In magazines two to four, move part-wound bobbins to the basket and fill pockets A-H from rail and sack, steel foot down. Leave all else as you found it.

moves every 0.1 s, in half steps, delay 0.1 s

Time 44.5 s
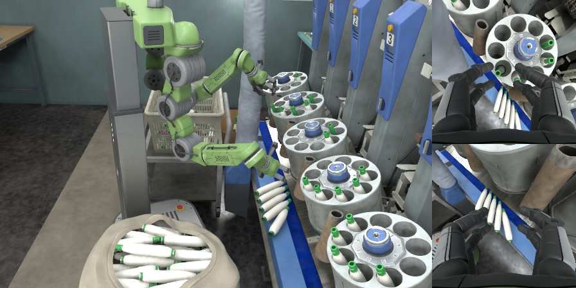C530 R565704540545570555578499437052t518466646i518534647m482534647r482466647e476678550 L568658657562570535572465440036t518526647i518474647m482474647r482526647e469663641

R504600495469492522500 L506514518500496496500
R508602497469492522500 L503516519500496496500
R513602499472494521500 L502516516
R516602502472492521500 L504518512501498498500
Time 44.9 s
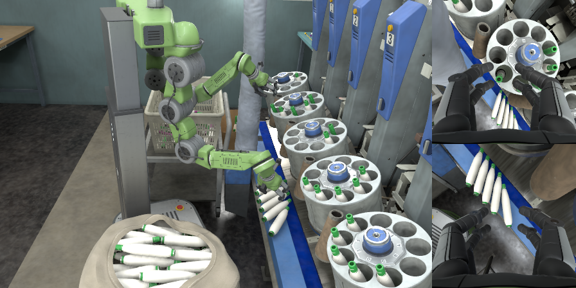C530 R566727539528587539582499443052t518466646i518534647m482534647r482466647e481680549 L570661661564568536573463442036t518526647i518474647m482474647r482526647e468665642

R519600506470492520500 L504520506
R523598507469492517500 L506522502
R522590509470492516500 L506520502
R514552508481494509500 L502510501
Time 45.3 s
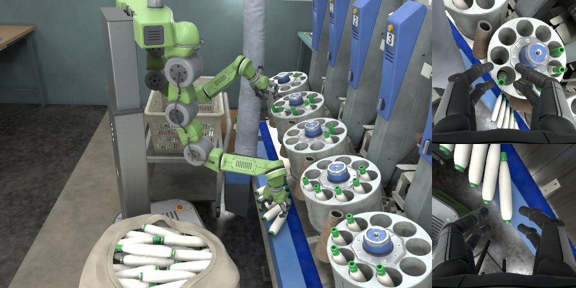C530 R570750539512597521586501449052t518466646i518534647m482534647r482466647e491680548 L572666662564568537573463443036t518526647i518474647m482474647r482526647e467666642

R505514504
hold
L496498500
L499504502t500497500i500503500m500503500r500497500
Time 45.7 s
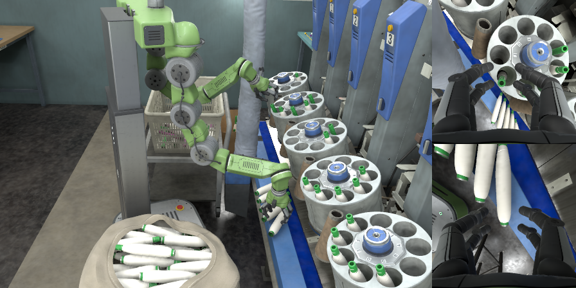C530 R572755540508598515587500451052t518466646i518534647m482534647r482466647e492680548 L572667662564568537573462443036t518526647i518474647m482474647r482526647e467667642

L507528503t500491500i500508500m500508500r500492500
L516548502t500488500i500512500m500512500r500488500
L516544502t500489500i500512500m500512500r500488500
R497498501 L511530500t500494498i500509497m500509497r500491497
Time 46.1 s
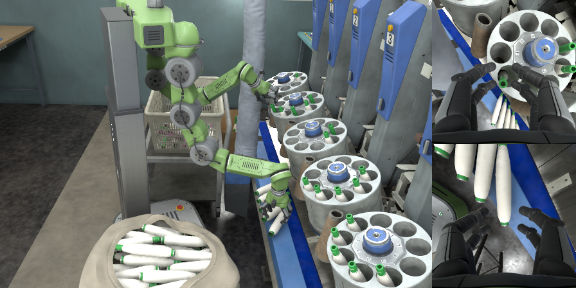C530 R572755540509598515587500450052t518466646i518534647m482534647r482466647e492680548 L574674663563568537573463443018t518516647i518482647m482482647r482518647e467668642

L504514502t500488494i500518492m500519492r500481492
Lt500483491i500524487m500527486r500473486
hold
Lt500491496i500513494m500523489r500475489
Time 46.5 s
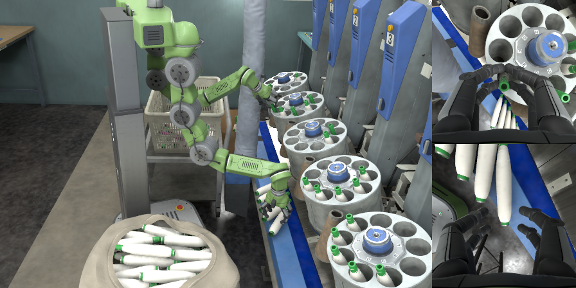C530 R571754540509598515587500450052t518466646i518534647m482534647r482466647e492680548 L576676663564567537573462443000t518506643i518496642m482486645r482515646e467669643

L497496501t500499499i500503499m500514494r500485494
L489460500500500506500t500506502i500493503m500504499r500495499
L481420499499500513500t500507502i500491503m500502499r500496499
L483398493503498514500m500503499r500496499
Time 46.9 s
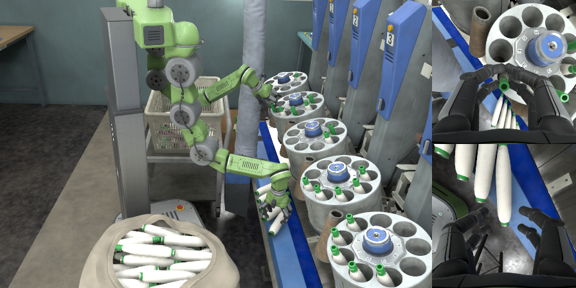C530 R572755540509598515587500450052t518466646i518534647m482534647r482466647e492680548 L574671663562570537574465443000t518510644i518493643m482485646r482516646e470665642

L491396485510494517500t500495498i500506497m500514494r500486494
L496404468518490518500t500486494i500520490m500525488r500475488
L498414452526488515500t500482491i500525486m500531484r500469483
L498428436532488511500t500487493i500518490r500470484
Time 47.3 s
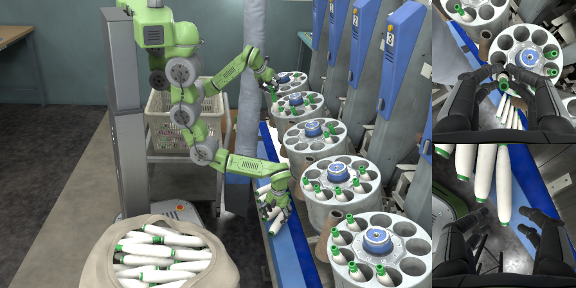C530 R571755540509598515587500450052t518466646i518534647m482534647r482466647e492680548 L573650658551572547581480444000t518507643i518496641m482485645r482515646e482651636

L494436430531488509500t500494497i500509496m500522491r500478490
L484426444520492504500t500501500i500499500m500512495r500488495
L473414461508498501500t500508503i500490504m500503500r500497499
L457418474503502497500m500503499
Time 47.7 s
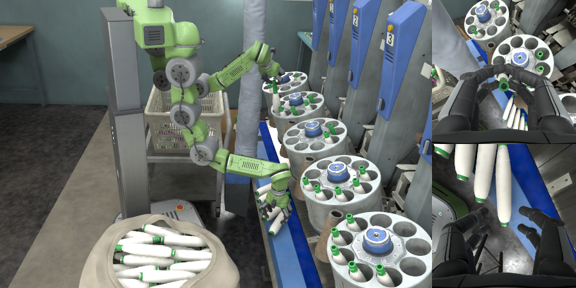C530 R572755540509598515587500450052t518466646i518534647m482534647r482466647e492680548 L571634645544564563585494447000t518508643i518495642m482485646r482515646e485639626

L441430480502504494500t500502501i500497501m500508497r500491497
L419464492503504493500t500490495i500514493m500521490r500479491
L402500507503504493500t500481490i500526485m500531483r500469483
L397526520502500494500t500484492i500522488r500470484
